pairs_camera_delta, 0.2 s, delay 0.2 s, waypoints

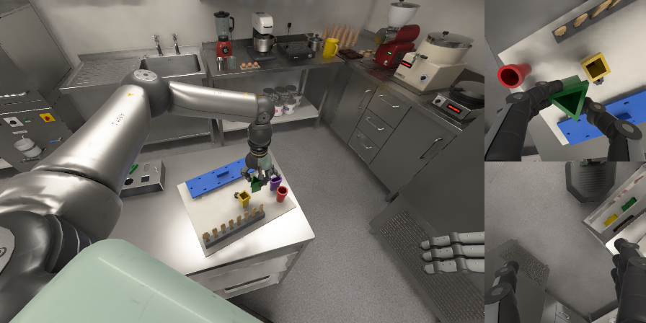R 414 199 336, 0 68 74, -90 -32 29, 126, tips 0 -75 145, 23 74 147, 0 74 147, -23 74 147. L 59 68 760, 2 68 73, -100 -1 4, 36, tips 0 29 145, 23 -12 148, 0 -25 146, -23 -85 143. Base. Head 25 47. Camera 749, 0 -68 -74

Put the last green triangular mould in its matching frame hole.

R: position x=-1 y=+0 z=-1 rotation rx=+0.0 ry=+0.1 rz=-0.1 | L: position x=-107 y=-26 z=-20 rotation rx=-0.3 ry=+0.1 rz=+0.6 grip=-15 thumb thumb_x=+0 thumb_y=-10 thumb_z=-2 index index_x=+0 index_y=+11 index_z=-4 middle middle_x=+0 middle_y=+5 middle_z=-1 ring ring_x=+0 ring_y=-5 ring_z=-3 | base forward=+0 left=+0 turn_left=+0.0 | head pan=-0.1 tilt=+0.0
